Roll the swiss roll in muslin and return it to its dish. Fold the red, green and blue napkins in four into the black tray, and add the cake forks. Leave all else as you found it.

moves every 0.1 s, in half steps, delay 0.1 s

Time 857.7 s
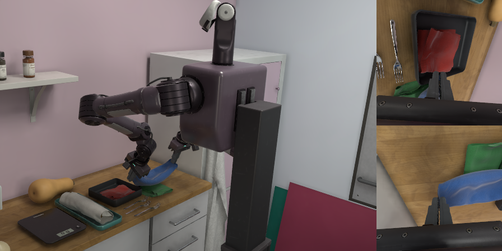C516 R490686714472593525435501424002e568647638 L444690665466584542434447552002e422593585

R512516486 L514516485
R514516488 L512516486
R512516489 L512516489e505504507
R510512490 L509512491
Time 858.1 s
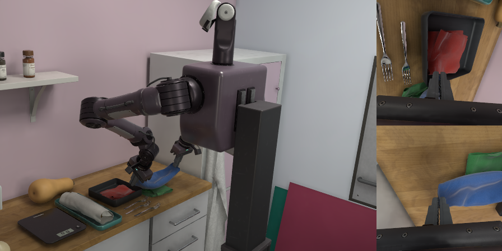C516 R492690711472593525436501424002e573646636 L447694662466584542434447552002e423595585

R507508493 L507508493
R505504494 L505506494
hold
hold
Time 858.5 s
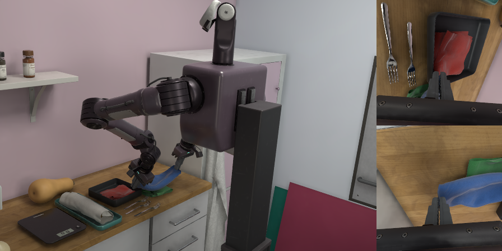C516 R494692710472593525435501424002e575645636 L448696661466584542434446552002e424596585

hold
R503500498 L503500498
R505500497 L504500495
R505500494 L507500493
R509500491 L510500490
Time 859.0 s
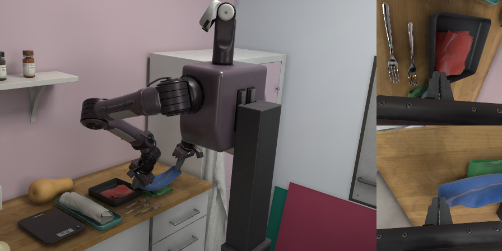C516 R495693709472593525436501424002e576645635 L449697661466584542434446552002e424596585

R512502489 L512500489
R512502489 L511500488
R512504489 L511500488
R514504488 L514502488
